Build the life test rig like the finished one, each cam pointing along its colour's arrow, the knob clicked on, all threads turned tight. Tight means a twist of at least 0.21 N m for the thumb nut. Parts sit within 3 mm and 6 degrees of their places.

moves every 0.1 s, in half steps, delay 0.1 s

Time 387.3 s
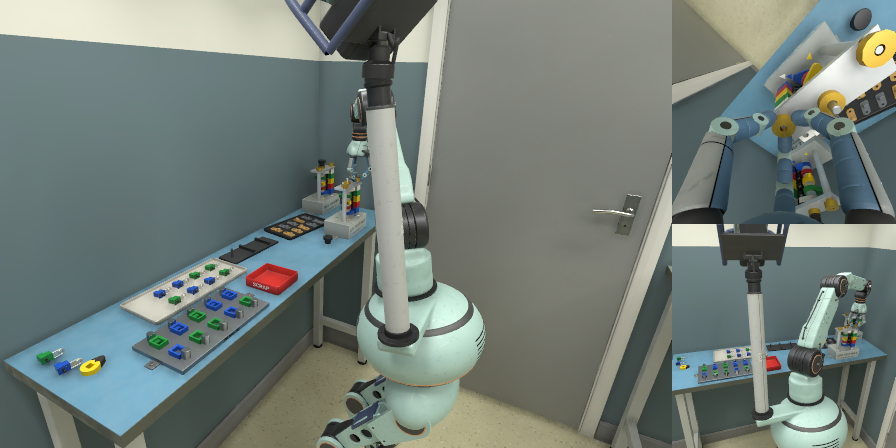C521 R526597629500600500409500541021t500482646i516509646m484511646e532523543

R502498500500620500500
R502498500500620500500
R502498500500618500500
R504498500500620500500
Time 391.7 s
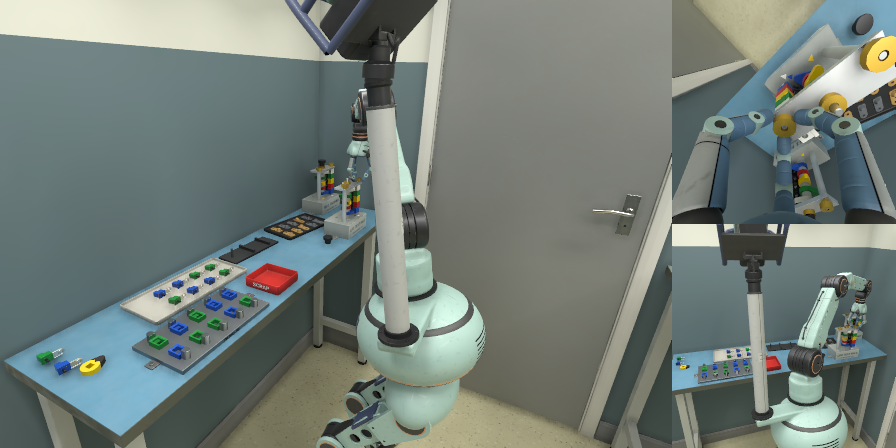C521 R526597629499600500400499494029t500477646i519511645m481511646e532524543

R500500500502380500500
R500500500500378498500t500506500i496498500m505498500
R500500500500378498500t500505500i496498500m505497500
R500500500500388500500t500500499m501500500
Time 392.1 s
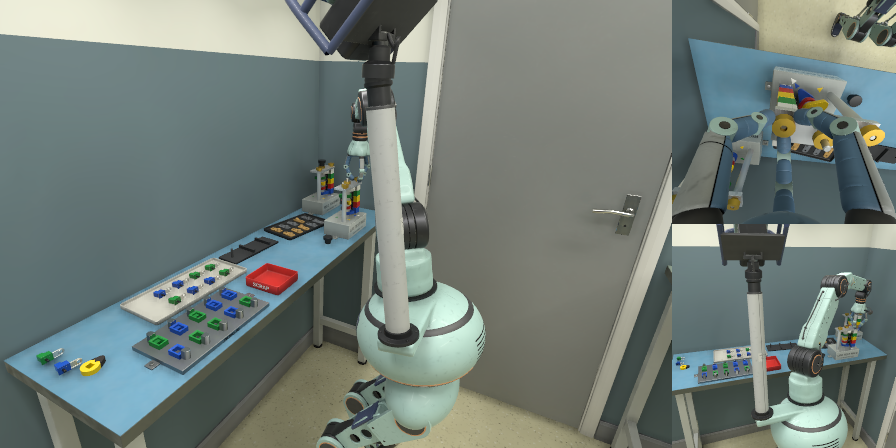C521 R526597629500600500442500418025t500480647i518510646m481510647e532524543

R500500498500430500500t500502499i499499500m503499499
R500500498500472500500t500507497i494495497m509496496
Rt500513495i489492494m514492493
R500500500500508500500t500512495i490493494m513493493
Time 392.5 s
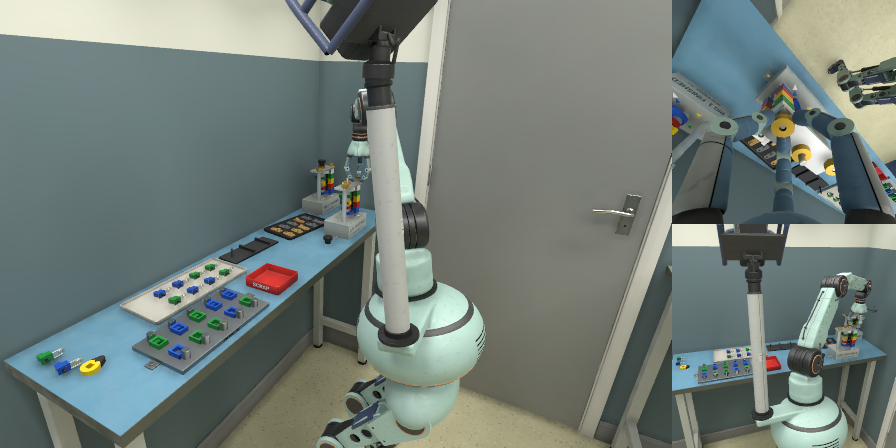C521 R526597629500600500482500402023t500481647i516510646m483510647e532523543

R500498500500550500500m512493494
R500498500500594500500
R500498500500616500500i489495494m511491493
R500498500500618500500t500512494i487494493m513490492
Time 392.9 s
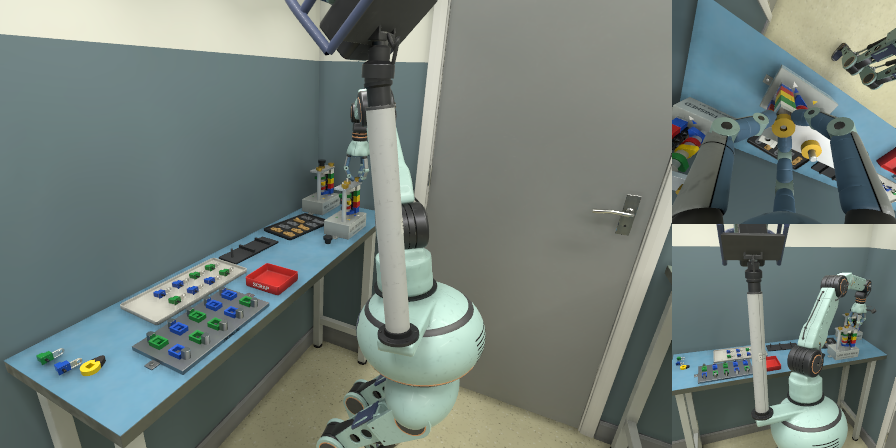C521 R526597629500600500439500420022t500482647i517509646m484511647e532523543

R500498500500620500500t500513494i485493492m514488491
R500498500500620500500t500514494i484492492m515488491
R500498500500622500500t500513494
R500498500500618500500
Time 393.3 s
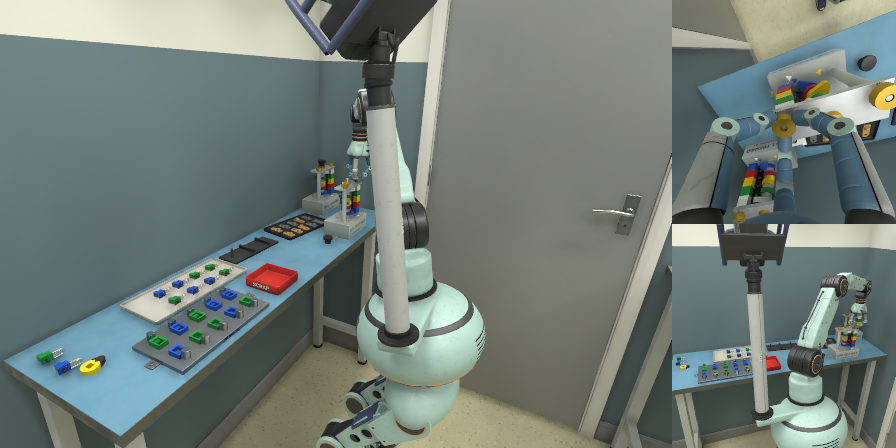C521 R526597629500600500400500498021t500482646i516509646m484510647e532523543

R502498500500618500500
R502498500500622500500m514487491
R502498500500620500500
R502498500500618500500
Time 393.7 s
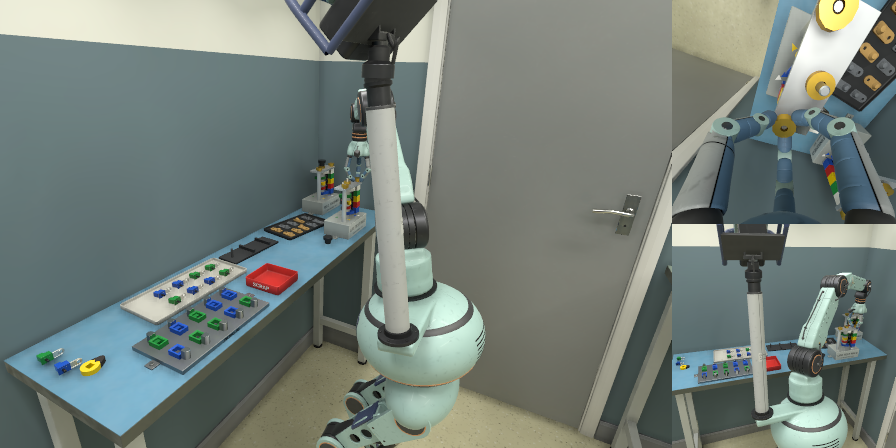C521 R526597629500600500435500576021t500482646i516509646m484510647e532523543

R502498500500622500500
R502498500500620500500
R502498500500622500500
R504498500500618500500
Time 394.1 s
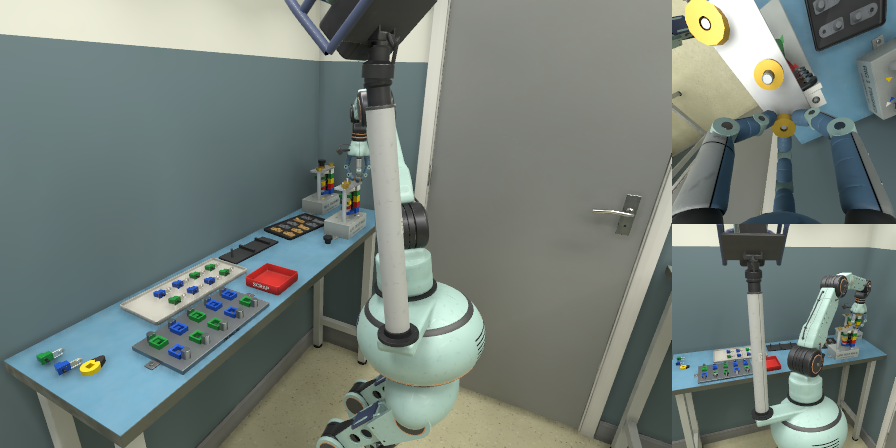C521 R526597629500600500519500598021t500482646i516509646m484510647e532524543

R504498500500618500500
R504498498500618500500i484493491m513486491
R504498498500620500500
R502496498500622500500
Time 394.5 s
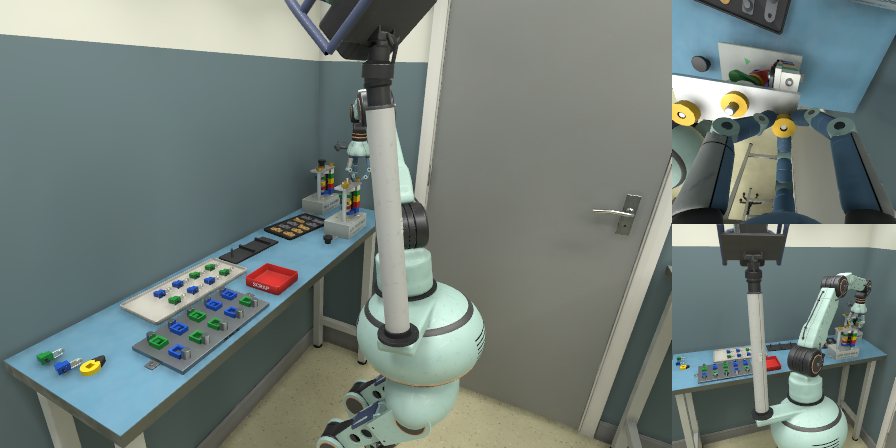C521 R526597629500600500588500547021t500482646i516509646m484509647e532524543

R502496498500620500500
R502496496500620500500
R502496496500620500500
R502496496500620500500t500510496i488495495m511490494
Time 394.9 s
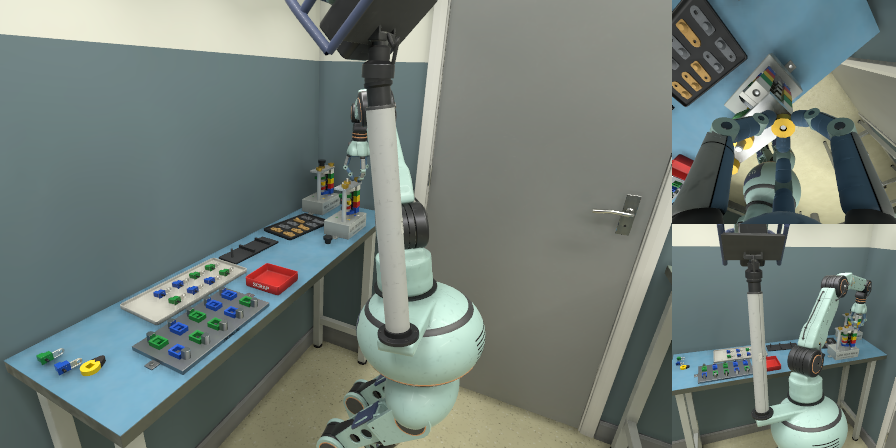C521 R526597629499600500592501460021t500481647i516509646m483509647e532523543

R500496498500618500500t500504498i496498498m504497498
R500496498500614500500t500499500i501501500m499501500
R500498498500572500500t500497500i503502500m497502500
R500498498500526500500t500495500i504503500m496502500
